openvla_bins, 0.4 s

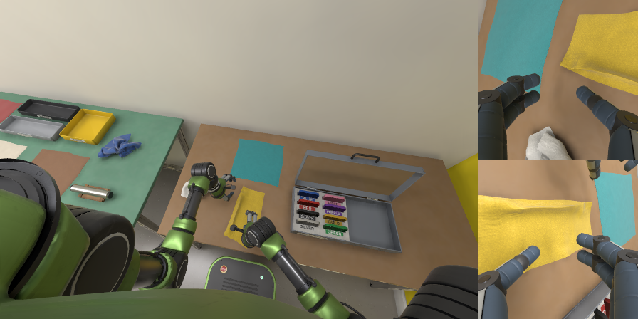R 37 275 868, -7 -13 99, 31 -95 -10, 45, tips 0 -32 145, 12 30 147, -12 31 147. L -36 133 954, 47 7 88, -2 100 -7, 44, tips 0 31 146, 12 -30 147, -12 -30 147. Base. Camera 1825, 0 -53 -85

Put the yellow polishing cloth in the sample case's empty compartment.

136 125 128 143 114 82 91 128 128 128 128 128 128 128 128 128 127 132 125 153 146 167 90 128 128 128 128 128 128 128 128 128 128 128 128
